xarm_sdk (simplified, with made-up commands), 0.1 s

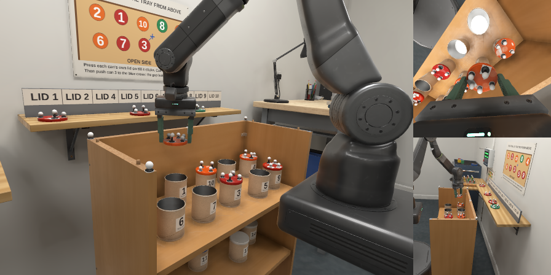R 496 145 227, 8 -7 -99, 68 73 0, 71. Base. Camera -37 589 390, 66 -72 -22, -73 -68 4
arm.set_servo_cartesian([496.2, 144.8, 226.8, 180.0, 6.2, 137.0])
arm.set_gripper_position(548)
base.move(0.0, 0.0, 0.0)

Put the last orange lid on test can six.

arm.set_servo_cartesian([460.4, 178.9, 199.5, 179.9, 5.9, 137.1])
arm.set_gripper_position(509)
base.move(0.0, 0.2, 0.0)
